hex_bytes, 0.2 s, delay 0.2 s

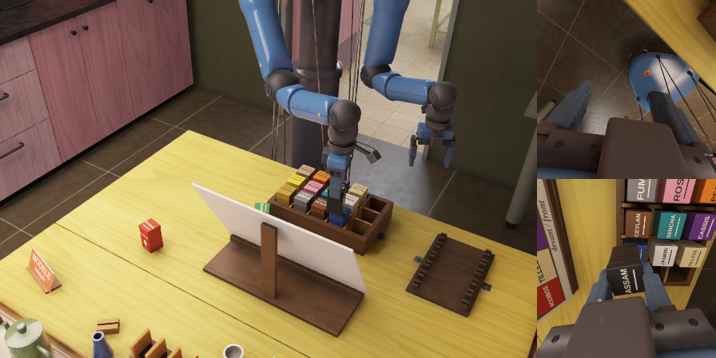R 183 893 1162, 0 100 1, 34 0 94, 43. L 482 946 1361, 0 100 0, -100 0 7, 94. Base. Camera 1074, 0 60 80, 100 0 0

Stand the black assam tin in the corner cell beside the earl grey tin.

70982D82B80380A8E1A4B800800800800800800000800800800
